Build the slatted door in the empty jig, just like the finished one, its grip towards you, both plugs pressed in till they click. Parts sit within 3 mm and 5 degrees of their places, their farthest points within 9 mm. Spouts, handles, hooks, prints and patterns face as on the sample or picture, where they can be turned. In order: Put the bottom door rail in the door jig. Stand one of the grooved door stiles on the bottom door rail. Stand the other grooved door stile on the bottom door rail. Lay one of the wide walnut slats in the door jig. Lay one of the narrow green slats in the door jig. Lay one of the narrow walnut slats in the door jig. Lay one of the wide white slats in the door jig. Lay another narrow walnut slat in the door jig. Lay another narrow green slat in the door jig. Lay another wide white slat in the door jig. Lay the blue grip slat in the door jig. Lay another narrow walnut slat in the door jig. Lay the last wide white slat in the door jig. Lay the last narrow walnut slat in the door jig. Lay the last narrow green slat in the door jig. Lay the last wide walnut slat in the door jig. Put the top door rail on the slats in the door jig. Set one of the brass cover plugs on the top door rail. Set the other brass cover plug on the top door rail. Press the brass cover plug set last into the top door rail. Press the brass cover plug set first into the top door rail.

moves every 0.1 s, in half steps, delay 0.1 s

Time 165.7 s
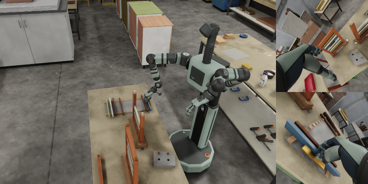C537 R532840670498600500403499477007t513529604i520549605m505549605r492534551e534728681 L586707486500600500598500521081t513510603i518411604m503411605r489410602e662673532

R499432490500504496500
R497438476501506490500r500501498e510414483
R491456459502510484500e510420434
R485464447504514483500e513432414
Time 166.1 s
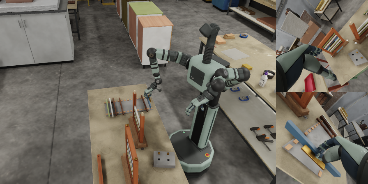C537 R531829668501600500402501479007t513529604i520549605m505549605r492534549e535712681 L586707487500600500598500521081t513510603i518411604m503411605r489410602e662673532

R482456436506516485500e522436415
R481444430504514487500r500501499e531434424
R485434425e538434433
R488428423500506498500e543436442
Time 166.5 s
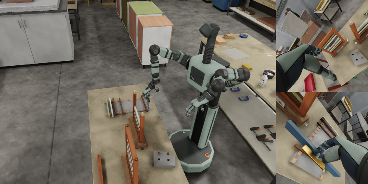C537 R528820655513599503401513489007t513529604i520549605m505549605r492535548e540698663 L585707486500600500598500521081t513510603i518411604m503411605r489410602e662673532

R488426423e546440452
R486428421500502500500e546446462
R484428419500502500500
R482428424
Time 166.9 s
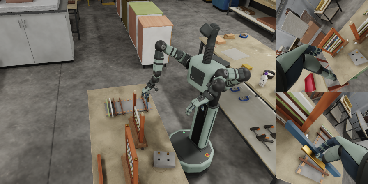C537 R525804638514599503401514493007t513529604i520549605m505549605r492536547e550684653 L586707486500600500598500521081t513510603i518411604m503411605r489410602e662673532

R482428424500498500500
R482428424498496500500
R481428426498496500500
R477428426500494498500
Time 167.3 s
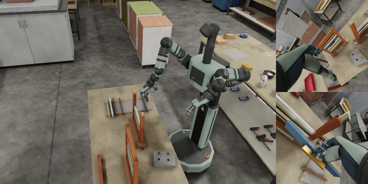C537 R521787618514599504401514493007t513529604i520549605m505549605r492536547e560675648 L586707486500600500598500521081t513510603i518411604m503411605r489410602e662673532

R475428427500492498500
R475428425498490500500
R475428427498490500500
R473428429500490500500
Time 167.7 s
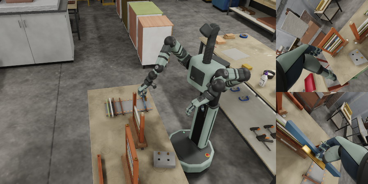C537 R516773603515599504402515488007t513529604i520549605m505549605r492536547e566672644 L586707486500600500598500521081t513510603i518411604m503411605r489410602e662673532

R473428427500490500500
R475432431498490500500
R476438436498492500500
R479450446500494500500
